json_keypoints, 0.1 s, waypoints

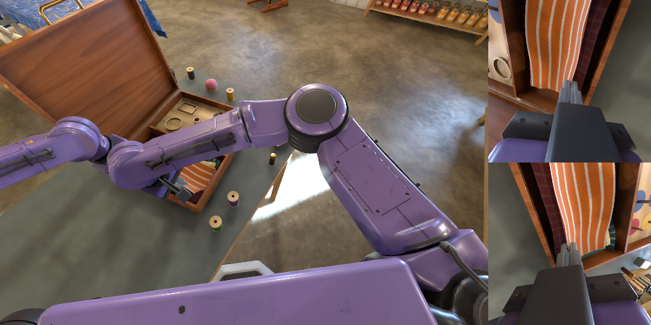R 399 143 60, 26 -16 -95, 81 -50 31, 5. L 478 270 60, 26 -17 -95, -81 49 -31, 2. Base. Camera 119 -8 583, 53 -6 -84, -12 -99 0
{"right": {"points": [368.1, 162.6, 174.1, 389.4, 149.2, 56.1, 409.5, 136.9, 63.7]}, "left": {"points": [446.6, 290.0, 174.4, 469.2, 275.6, 56.9, 487.3, 264.6, 63.9]}, "base": [0.0, 0.0, 0.000]}

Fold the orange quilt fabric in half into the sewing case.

{"right": {"points": [366.1, 163.5, 171.5, 386.1, 151.3, 52.7, 412.7, 135.1, 63.4]}, "left": {"points": [445.4, 292.7, 171.9, 463.0, 281.5, 52.2, 494.0, 262.6, 64.7]}}
